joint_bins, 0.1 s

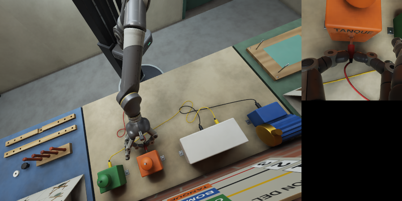R joints 13 37 -48 100 56 30 23, 527 -545 48, 37 -47 -80, -65 -75 14, 8, tips 0 -18 159, 30 95 177, 0 14 160, -30 94 176. Torso joints 613. Base. Camera 686 -518 761, -33 26 -91, 85 50 -16

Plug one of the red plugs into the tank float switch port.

128 129 128 126 127 129 129 0 128 130 127 128 128 128 128 126 127 128 128 128 128 128 128 128
